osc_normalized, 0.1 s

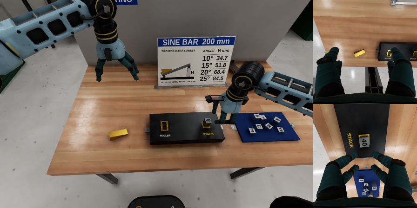R 427 -281 1013, 1 0 -100, 100 -7 1, 30, tips 18 -23 131, 19 23 131, -19 23 131, -19 -23 131. L 533 116 1163, 0 0 -100, 0 -100 0, 112, tips 19 66 131, 19 -66 131, -19 -66 131, -19 66 131. Base. Camera 129 -4 1515, 60 -3 -80, -5 -100 0

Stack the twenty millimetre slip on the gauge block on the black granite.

[-0.006, -0.069, 0.000, -0.023, 0.007, -0.193, 0.45, 0.000, 0.000, 0.000, 0.000, 0.000, 0.000, 0.000, 0.000, 0.000, 0.000, 0.000, 0.000, -0.002, -0.001, 0.001, 0.000, 0.000, 0.000, -1.00, 0.000, 0.000, 0.000, 0.000, 0.000, 0.000, 0.000, 0.000, 0.000, 0.000, 0.000, 0.000, 0.000, 0.000, 0.000]
